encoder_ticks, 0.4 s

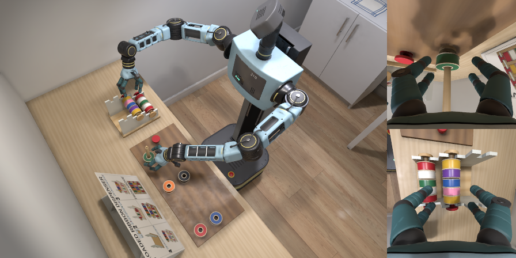R joints 57 67 -48 85 91 -81 10, 545 -376 186, 25 31 -92, 97 0 26, 66, tips 19 -41 131, 19 41 131, -19 41 131, -19 -41 131. L joints 81 13 -108 58 -74 30 70, 636 -36 72, 35 -53 -77, 84 54 1, 72, tips 19 44 131, 19 -44 131, -19 -44 131, -19 43 131. Torso joints 693. Base. Camera 860 524 1333, -33 -40 -86, -81 59 4
2692,2806,1506,3012,3083,1122,2159,66,19,-41,131,19,41,131,-19,41,131,-19,-41,131,2974,2191,819,2712,1206,2388,2849,72,19,44,131,19,-44,131,-19,-44,131,-19,43,131,693,0,0,2048

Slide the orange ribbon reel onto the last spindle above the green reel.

2691,2805,1505,3009,3083,1124,2157,66,19,-42,131,19,41,131,-19,42,131,-19,-42,131,3019,2335,777,2846,1187,2355,2903,72,19,45,131,19,-44,131,-19,-43,131,-19,44,131,694,0,0,2048
